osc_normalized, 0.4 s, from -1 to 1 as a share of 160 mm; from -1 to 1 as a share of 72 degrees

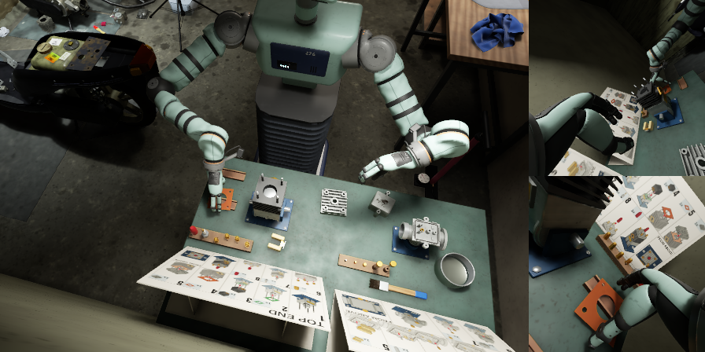R 567 -156 30, 0 0 -100, 99 14 0, 81, tips 13 -10 103, 18 89 104, 3 90 105. L 508 260 240, 23 -37 -90, -48 76 -44, 34, tips 12 -16 104, 17 -62 105, 3 -62 105. Base. Camera 933 93 969, -45 -12 -89, -24 97 -1

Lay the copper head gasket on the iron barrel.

[0.007, -0.001, -0.063, 0.000, 0.000, 0.000, -1.00, 0.000, 0.000, 0.000, 0.000, 0.000, 0.000, 0.000, 0.000, 0.000, 0.000, 0.000, 0.000, 0.000, 0.000, 0.000, 0.17, 0.000, 0.000, 0.000, 0.000, 0.000, 0.000, 0.000, 0.000, 0.000, 0.000, 0.000, 0.000]
